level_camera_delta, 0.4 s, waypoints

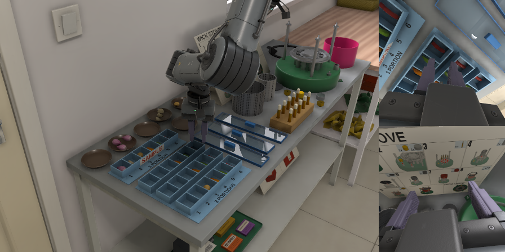R 253 484 1504, -34 87 35, 54 -12 84, 94. L 26 666 991, 0 100 0, 99 0 -15, 27. Base. Camera 739, 0 53 84, 100 0 0

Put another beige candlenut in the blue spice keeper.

R500500500500500500500 L482500663500444500500 B500500500
